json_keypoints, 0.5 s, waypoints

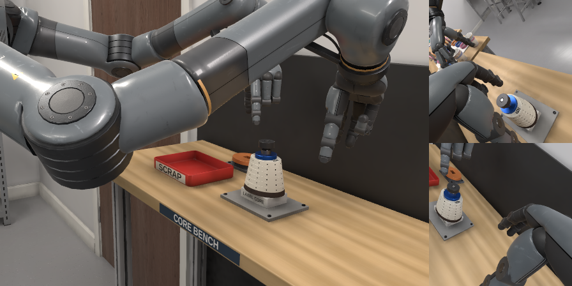R 645 -283 1039, -11 12 -99, 70 72 1, 91, tips 17 -7 123, 28 100 125, 6 101 125, -13 40 67. L 609 -27 1042, 0 1 -100, 10 99 1, 64, tips 17 9 123, 29 -101 125, 6 -44 75, -13 -40 67. Base. Camera 288 -868 1210, 26 93 -25, 96 -26 2
{"right": {"points": [658.6, -297.9, 1157.8, 606.6, -323.2, 1038.7, 684.3, -243.2, 1040.1], "thumb": [17.0, -7.3, 123.4], "index": [28.5, 100.4, 124.7], "middle": [5.6, 100.9, 124.6], "ring": [-13.1, 40.0, 66.6]}, "left": {"points": [608.9, -27.3, 1162.2, 613.4, 15.3, 1042.4, 604.6, -68.6, 1042.0], "thumb": [17.0, 8.5, 123.3], "index": [28.5, -101.0, 125.0], "middle": [5.6, -43.6, 75.0], "ring": [-13.1, -40.2, 67.1]}, "base": [0.0, 0.0, 0.000]}

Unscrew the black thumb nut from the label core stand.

{"right": {"points": [658.6, -297.9, 1157.8, 606.7, -323.0, 1038.8, 684.2, -243.2, 1040.2], "thumb": [16.9, -7.2, 123.4], "index": [29.0, 100.4, 124.7], "middle": [5.6, 100.7, 124.6], "ring": [-13.1, 40.0, 66.5]}, "left": {"points": [620.5, -82.0, 1155.3, 638.1, -42.5, 1035.8, 603.1, -118.7, 1034.9], "thumb": [17.1, 8.0, 123.0], "index": [28.6, -100.6, 124.9], "middle": [5.6, -43.7, 75.6], "ring": [-13.1, -40.9, 66.6]}}
